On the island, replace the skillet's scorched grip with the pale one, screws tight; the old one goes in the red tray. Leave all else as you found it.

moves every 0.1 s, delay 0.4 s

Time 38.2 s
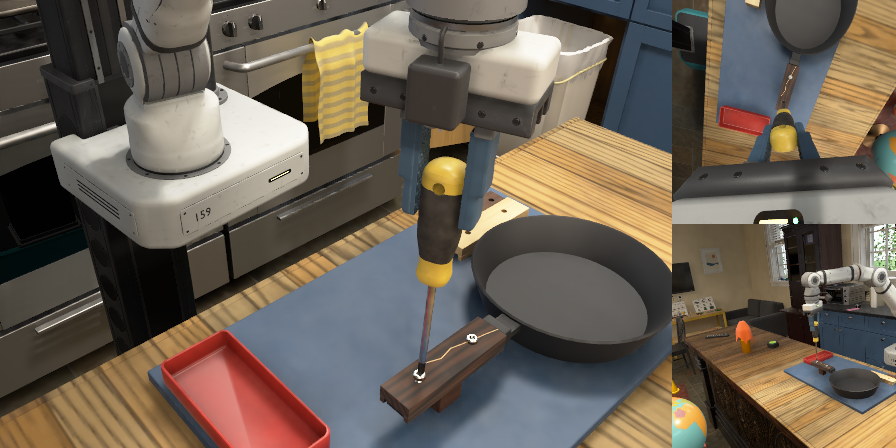C536 R519571350500600500584500445031e470521428

R500499500500562499500
R499499500500562499500
R499500500500562499500
R499500500500562500500
R500500500500562500500
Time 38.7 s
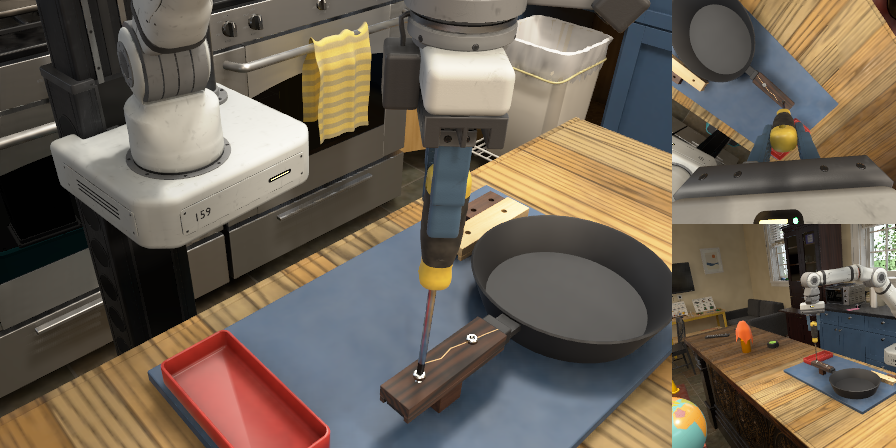C536 R519571349500600500488500401031e470522428

R500500500500562499500
R499499501500562499500
R499499501499562499500
R500500500500562500500
R500500500500562500500
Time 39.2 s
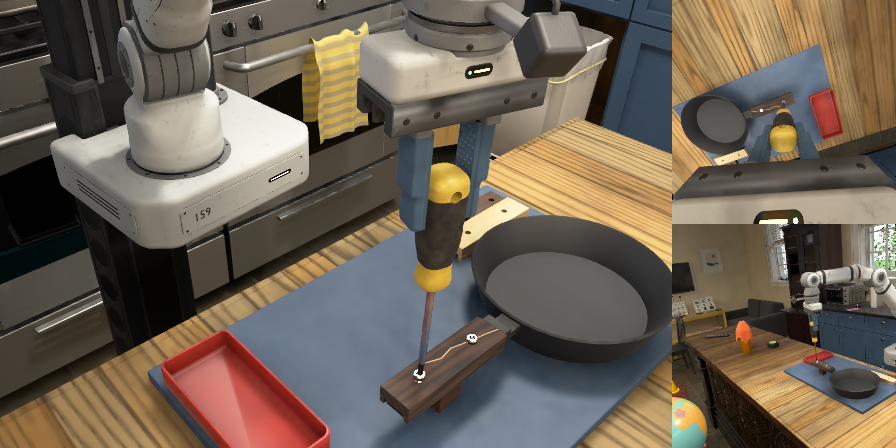C536 R518571349500600500406500466031e470522428

R500500500500562499500
R500499501499562499500
R500500501499558499500
R500501501500538500500
R500503500500511500500
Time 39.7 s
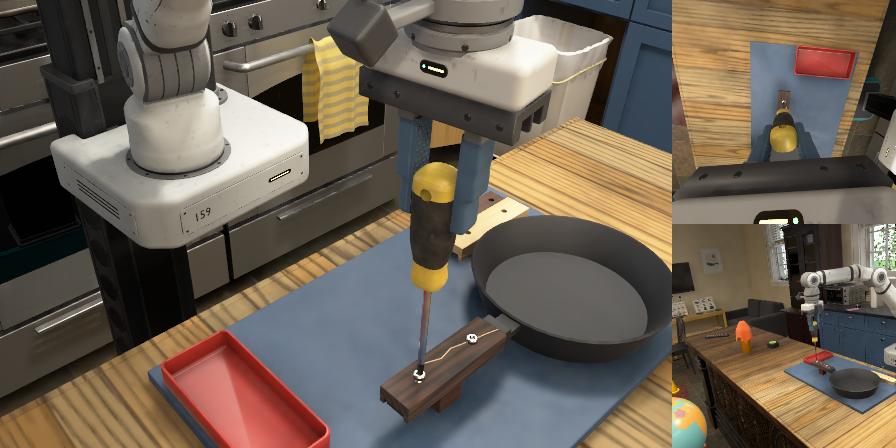C536 R518571349500600501428499569031e470521428

R500503500500478500500
R500503499500453500500
R500502499500440500500
R500502499500437500500
R501502499500437500500
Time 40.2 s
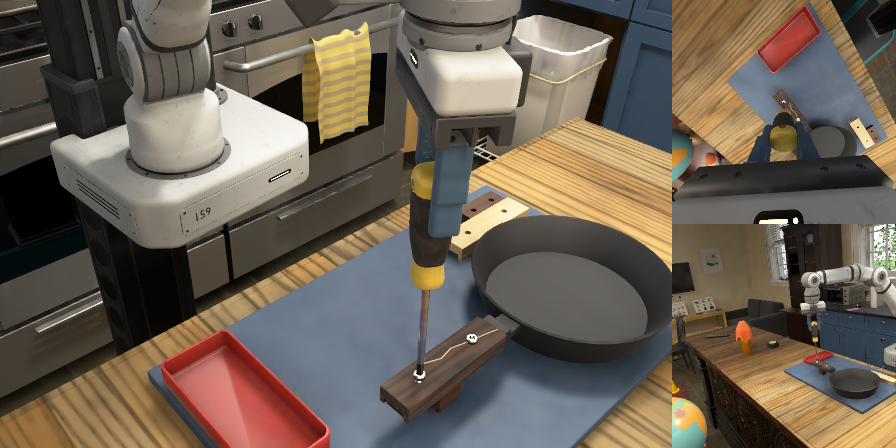C536 R518571350500600500481500598031e469521428

R501502499500437500500
R501502499500437500500
R501502499500437500500
R501502499500437500500
R501502499500437500500
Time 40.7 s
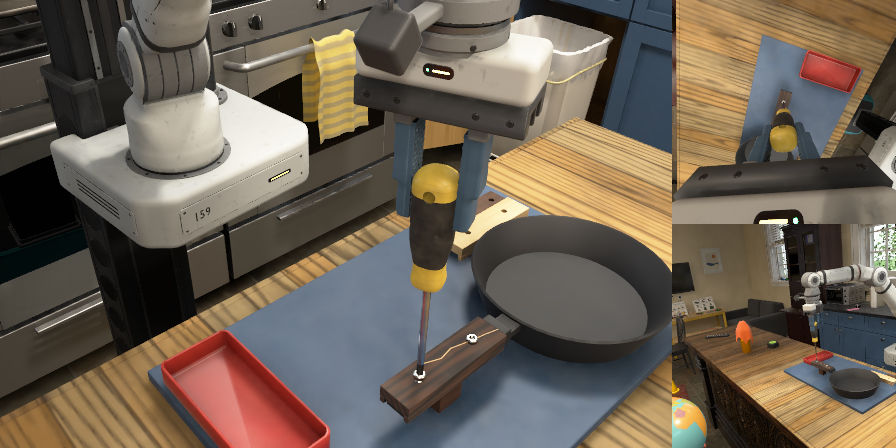C536 R518571350500600500406500533031e469521428

R501502500500437500500
R501502500500436500500
R502502500500436500500
R501502500500437500500
R501502500500437500500
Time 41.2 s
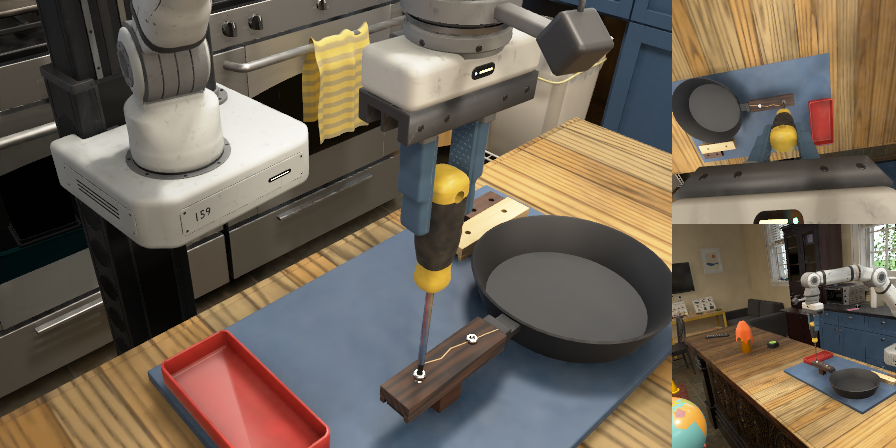C536 R518571349500600500428500430031e470521428

R501502500500437500500
R501502500500437500500
R501502501500437500500
R500502501500437500500
R500502501500437500500
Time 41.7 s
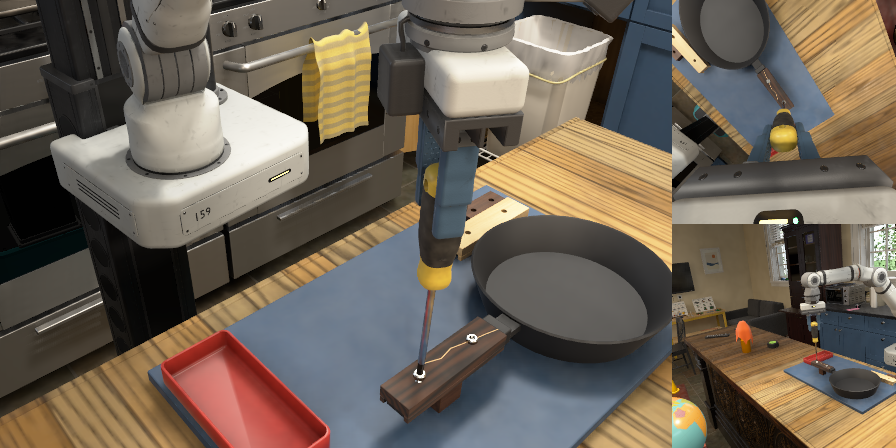C536 R519571350500600500531500405031e470521428

R500502500500437500500
R500502500500440500500
R500502500500461500500
R500502500500484500500
hold
